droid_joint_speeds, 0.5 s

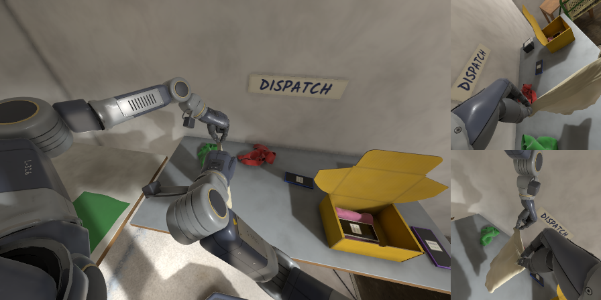R joints -43 43 -26 109 -40 -112 38, 409 92 320, 42 0 -91, 91 3 42, 0, tips 14 38 125, 17 52 126, 7 45 63, -10 43 56, -22 42 51. L joints 39 104 -96 72 128 -55 -49, 592 123 296, 13 0 -99, -33 94 -4, 0, tips 15 -41 125, 16 -54 126, 6 -45 63, -10 -43 56, -22 -42 51. Torso joints 617. Base. Head 10 42. Camera 116 16 685, 73 13 -67, 17 -98 0

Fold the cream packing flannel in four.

[-0.07, -0.15, 0.32, 0.22, 0.18, 0.19, 0.17, 1.00, 0.000, 0.000, 0.000, 0.000, 0.000, 0.000, 0.000, 0.000, 0.000, 0.000, 0.000, 0.000, 0.000, 0.000, 0.000, 0.00, 0.00, 0.00, 0.00, 0.00, 0.00, 0.00, 1.00, 0.000, 0.000, 0.000, 0.000, 0.000, 0.000, 0.000, 0.000, 0.000, 0.000, 0.000, 0.000, 0.000, 0.000, 0.000, -0.001, 0.000, 0.000, 0.000, 0.00, 0.00]
